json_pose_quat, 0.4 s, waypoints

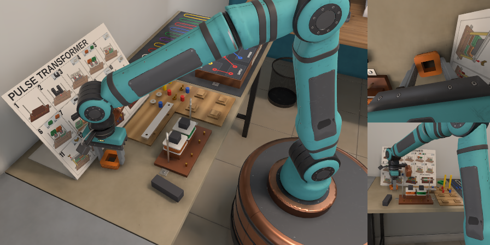R 753 56 12, 0 0 -100, 96 -27 0, 55. Camera 575 638 726, -5 -71 -70, -100 8 0
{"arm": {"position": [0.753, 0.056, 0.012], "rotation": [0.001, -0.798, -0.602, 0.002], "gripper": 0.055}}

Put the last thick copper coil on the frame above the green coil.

{"arm": {"position": [0.714, 0.044, 0.062], "rotation": [0.001, -0.798, -0.602, 0.001], "gripper": 0.045}}
